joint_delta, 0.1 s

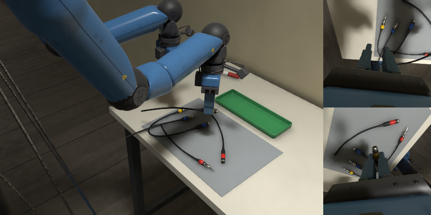R joints -13 22 76 -4 -105 -123, 538 -125 976, -9 -10 -99, -69 -71 14, 12. L joints -20 19 87 0 -106 -161, 519 55 1006, 0 0 -100, -2 -100 0, 28. Torso joints 845. Base. Camera 0 -711 1570, 43 68 -60, 84 -55 -2

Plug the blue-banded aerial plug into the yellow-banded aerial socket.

R507519469502490579488 L497503489500507493500 B500500500
